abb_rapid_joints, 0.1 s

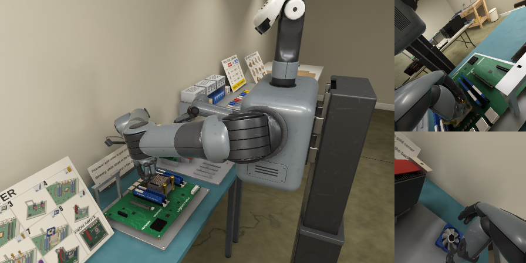R joints 7 43 -3 95 37 -62 11, 584 -442 54, 0 1 -100, 100 -5 0, 76, tips 17 0 123, 28 93 125, 6 93 125, -13 41 67. L joints 75 14 -75 58 104 -108 -135, 519 5 78, -1 0 -100, 97 -25 -1, 5, tips 17 -34 123, 24 -56 125, 6 -55 124, -14 -43 56. Torso joints 710. Base. Camera -32 741 702, 37 -83 -43, -91 -41 0
T_ROB_R: MoveAbsJ [6.7,42.6,-2.8,94.6,36.7,-61.6,11.4], vmax, fine, tool0;
T_ROB_R: g_MoveTo 75.7;
T_ROB_R: Set_thumb [16.7,0.5,123.4];
T_ROB_R: Set_index [27.8,92.6,124.9];
T_ROB_R: Set_middle [5.6,92.8,124.5];
T_ROB_R: Set_ring [-13.1,40.6,67.0];
T_ROB_L: MoveAbsJ [74.8,14.1,-75.0,57.7,103.7,-107.7,-135.1], vmax, fine, tool0;
T_ROB_L: g_MoveTo 5.2;
T_ROB_L: Set_thumb [16.6,-33.7,123.0];
T_ROB_L: Set_index [24.3,-55.7,125.0];
T_ROB_L: Set_middle [5.6,-55.2,124.2];
T_ROB_L: Set_ring [-13.5,-42.5,56.3];
Set_torso [710.5];
Set_base [0.0,0.0,0.0];

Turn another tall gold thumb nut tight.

T_ROB_R: MoveAbsJ [6.8,42.6,-2.9,94.7,36.6,-61.6,11.5], vmax, fine, tool0;
T_ROB_R: g_MoveTo 75.8;
T_ROB_R: Set_thumb [16.3,0.5,124.0];
T_ROB_R: Set_index [27.7,92.8,124.9];
T_ROB_R: Set_middle [5.6,93.0,124.5];
T_ROB_L: MoveAbsJ [75.7,13.6,-76.3,57.3,103.3,-108.5,-137.9], vmax, fine, tool0;
T_ROB_L: g_MoveTo 0.0;
T_ROB_L: Set_thumb [17.8,-46.6,119.2];
T_ROB_L: Set_index [23.4,-45.1,121.0];
T_ROB_L: Set_middle [5.6,-50.1,122.2];
T_ROB_L: Set_ring [-13.4,-42.5,56.2];
